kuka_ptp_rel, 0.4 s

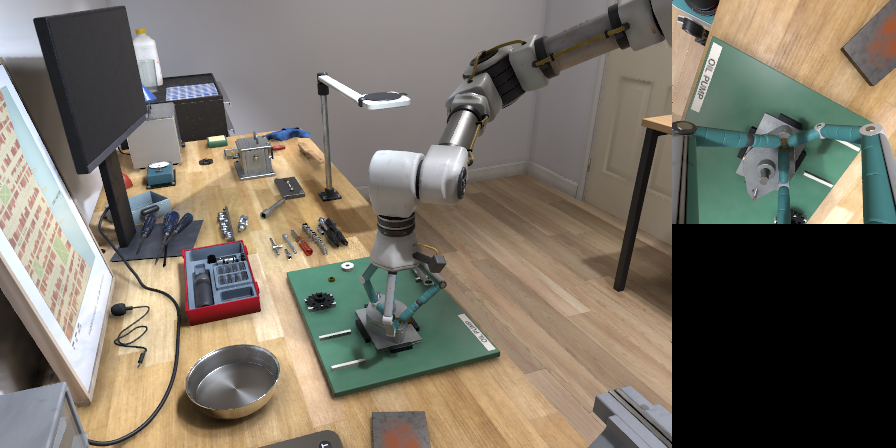R joints 50 52 -74 101 63 -79 54, 528 -292 39, -1 0 -100, 100 -9 -1, 10, tips 0 -11 166, 10 7 168, -10 6 168. Torso joints 488. Base. Camera 834 381 605, -26 -86 -43, -95 32 -5

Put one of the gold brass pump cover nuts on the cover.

PTP_REL {A1 3.45, A2 0.61, A3 -4.72, A4 0.17, A5 1.33, A6 2.16, A7 -48.06}
GRIP(14.5)
SET_thumb({thumb_x 0.0, thumb_y -2.6, thumb_z 0.2})
SET_index({index_x 2.1, index_y 0.8, index_z 0.6})
SET_middle({middle_x -2.8, middle_y 1.7, middle_z 0.7})
